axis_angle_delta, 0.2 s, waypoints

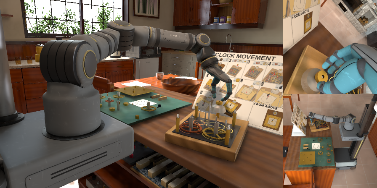R 578 -119 115, 0 2 -100, -7 -100 -2, 24, tips 11 19 104, 21 55 106, 5 55 105. Base. Camera -147 -468 323, 66 71 -26, 74 -68 1

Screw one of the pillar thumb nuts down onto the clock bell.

position: -0.2 0.0 -0.1; rotation: -0.01 0.01 1.00 34.4; gripper: 3.1; thumb: 0.2 -0.2 0.0; index: -0.1 0.6 0.0; middle: 0.0 0.6 0.0
base: 0.0 0.0 0.0
